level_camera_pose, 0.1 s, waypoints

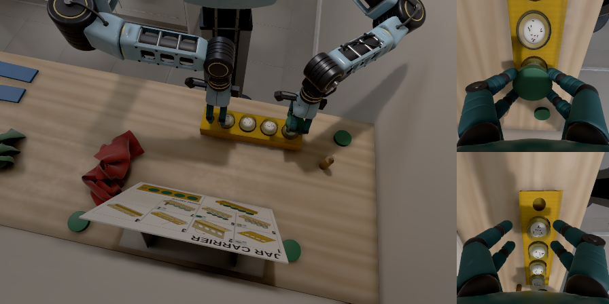R -2 660 415, 0 100 1, 17 -1 99, 57, tips 18 -37 131, 19 36 131, -19 36 131, -19 -37 131. L 235 677 389, -1 100 -3, 17 3 99, 39, tips 19 27 130, 19 -29 131, -19 -29 131, -19 28 130. Base. Camera 1648, 4 92 39, 100 -4 0
R499665354500600501517499599057t500500500i500500500m500500500r500500500 L559669347499600497517503599039t500500500i500500500m500500500r500500500 B500500500

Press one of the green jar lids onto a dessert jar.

R500665354500600500517500598058t500500499m500501499 L559670348499599489516511598024t500470487i502547473m502547473r502454474
